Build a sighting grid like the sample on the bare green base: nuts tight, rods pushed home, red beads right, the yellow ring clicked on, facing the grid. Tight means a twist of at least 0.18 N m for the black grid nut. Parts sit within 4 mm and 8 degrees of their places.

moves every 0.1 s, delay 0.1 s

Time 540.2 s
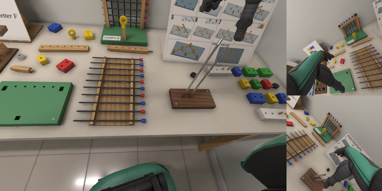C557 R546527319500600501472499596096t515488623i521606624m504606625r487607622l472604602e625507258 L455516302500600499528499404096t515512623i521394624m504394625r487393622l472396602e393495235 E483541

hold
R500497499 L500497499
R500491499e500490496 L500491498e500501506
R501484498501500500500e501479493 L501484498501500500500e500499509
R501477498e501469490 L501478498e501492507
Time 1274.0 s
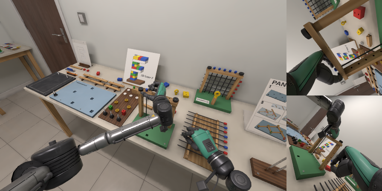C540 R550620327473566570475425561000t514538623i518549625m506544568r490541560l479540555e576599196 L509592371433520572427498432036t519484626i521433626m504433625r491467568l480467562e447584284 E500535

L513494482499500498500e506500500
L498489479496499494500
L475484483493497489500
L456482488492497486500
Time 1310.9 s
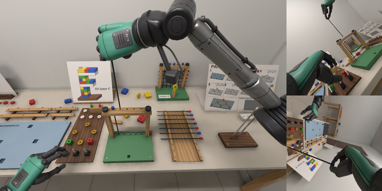C540 R479535340465550579409501459001t516536624i516559625m506545563r490543556l478542551e585554295 L427620300534566567469575442036t519484626i521433626m504433625r491467568l480467562e441594185 E500535

hold
R500501501
hold
R499502502
R499502503
R499502504
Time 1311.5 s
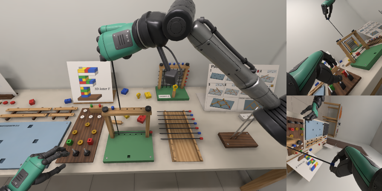C540 R479536340465550579409501459001t516536624i516559625m506545563r490543556l478542551e585554295 L427620300534566567469575442036t519484626i521433626m504433625r491467568l480467562e441594185 E500535

R499502503
R499502502
hold
R500500501
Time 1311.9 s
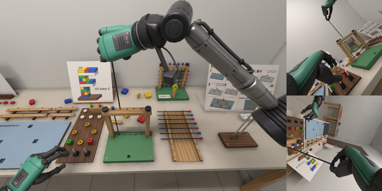C540 R479537342465550579409501459001t516536624i516559625m506545563r490543556l478542551e584554295 L427620300534566567469575442036t519484626i521433626m504433625r491467568l480467562e441594185 E500535

hold
R500500500
Rt500512496
hold
R500500500
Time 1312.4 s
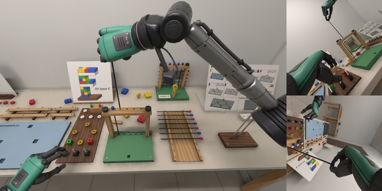C540 R479537342465550579409501459001t515536624i516559625m506545563r490543556l478542551e584554295 L427620300534566567469575442036t519484626i521433626m504433625r491467568l480467562e441594185 E500535

hold
hold
hold
R499499499
R498499497
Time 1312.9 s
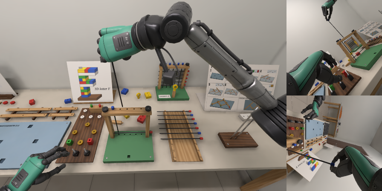C540 R479537342465550579409501459001t514536624i516559625m506545563r490543556l478542551e584554295 L427620300534566567469575442036t519484626i521433626m504433625r491467568l480467562e441594185 E500535

R497499496
R496500496
R496500497
R498500498
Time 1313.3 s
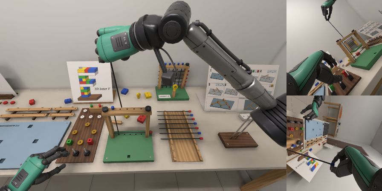C540 R477537341465550579409501459001t514536624i516559625m506545563r490543556l478542551e584554295 L427620300534566567469575442036t519484626i521433626m504433625r491467568l480467562e441594185 E500535

R499499498
Rt503512496
hold
hold
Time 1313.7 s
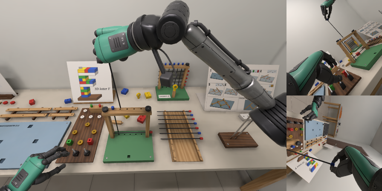C540 R477537340465550579409501459001t514536624i516559625m506545563r490543556l478542551e583554295 L427620300534566567469575442036t519484626i521433626m504433625r491467568l480467562e441594185 E500535

hold
hold
R500501501
R501501502
R502501503
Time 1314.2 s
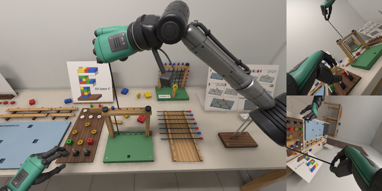C540 R477537340465550579409501459001t515536624i516559625m506545563r490543556l478542551e583554295 L427620300534566567469575442036t519484626i521433626m504433625r491467568l480467562e441594185 E500535

R502500504
R501500504
R501500503
hold
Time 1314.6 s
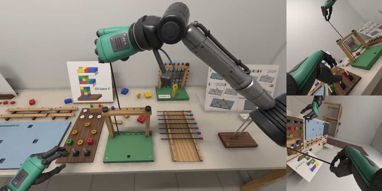C540 R477537342465550579409501459001t515536624i516559625m506545563r490543556l478542551e583555295 L427620300534566567469575442036t519484626i521433626m504433625r491467568l480467562e441594185 E500535

hold
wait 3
R500501499
hold
R500501499
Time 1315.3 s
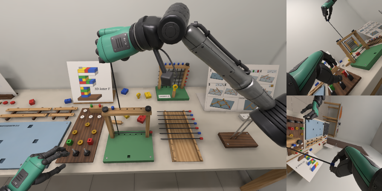C540 R478538342465550579409501459001t515536624i516559625m506545563r490543556l478542551e584555295 L427620300534566567469575442036t519484626i521433626m504433625r491467568l480467562e441594185 E500535

R501501499
R501502499
R500503499
R500503499
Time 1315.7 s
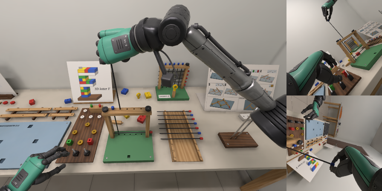C540 R478538342465550579409501459001t515536624i516559625m506545563r490543556l478542551e584555295 L427620300534566567469575442036t519484626i521433626m504433625r491467568l480467562e441594185 E500535

R500503500
hold
hold
hold
